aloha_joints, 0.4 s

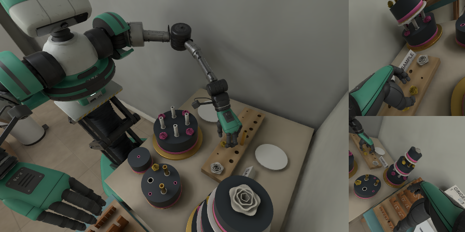R joints 57 60 -19 108 74 -90 6, 519 -294 314, 1 0 -100, 91 41 1, 96, tips 15 -12 123, 21 106 124, 4 106 125, -13 107 122, -28 104 102. L joints 89 44 -97 77 81 -38 8, 643 187 75, 0 0 -100, -88 48 0, 41, tips 15 -18 125, 24 -74 126, 7 -75 126, -10 -40 66, -22 -39 60. Torso joints 222. Base. Camera 796 -237 678, -49 50 -71, 78 62 -11
[1.555, 0.772, -1.696, 1.350, 1.414, -0.664, 0.148, 0.43, 0.015, -0.018, 0.125, 0.024, -0.074, 0.126, 0.007, -0.075, 0.126, -0.010, -0.040, 0.066, -0.022, -0.039, 0.060, 1.003, 1.045, -0.339, 1.891, 1.293, -1.565, 0.108, 1.00, 0.015, -0.012, 0.123, 0.021, 0.106, 0.124, 0.004, 0.106, 0.125, -0.013, 0.107, 0.122, -0.028, 0.104, 0.102, 0.222, 0.000, 0.000, 0.000]

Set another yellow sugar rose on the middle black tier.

[1.510, 0.744, -1.701, 1.306, 1.397, -0.629, 0.141, 0.23, 0.015, -0.029, 0.125, 0.024, -0.064, 0.126, 0.007, -0.064, 0.126, -0.010, -0.040, 0.066, -0.022, -0.040, 0.059, 1.002, 1.046, -0.338, 1.892, 1.294, -1.565, 0.109, 1.00, 0.015, -0.012, 0.123, 0.021, 0.106, 0.124, 0.004, 0.106, 0.125, -0.013, 0.107, 0.122, -0.028, 0.104, 0.102, 0.222, 0.000, 0.000, 0.000]
